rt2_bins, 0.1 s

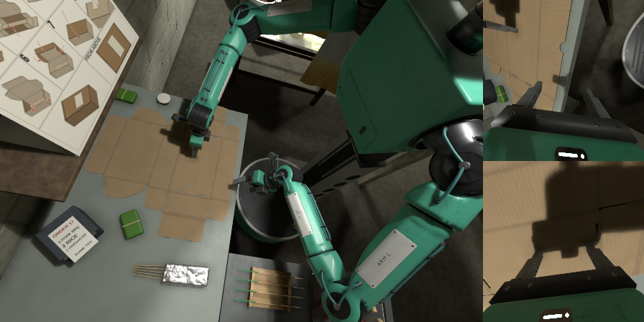R 558 -111 15, 0 0 -100, -28 -96 0, 90. L 390 89 41, 53 -15 -84, -80 23 -55, 85. Base. Camera 635 343 876, -26 -38 -88, -96 15 23

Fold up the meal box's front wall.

0 119 130 126 128 128 128 46 132 127 123 128 128 128 58 128 128 128
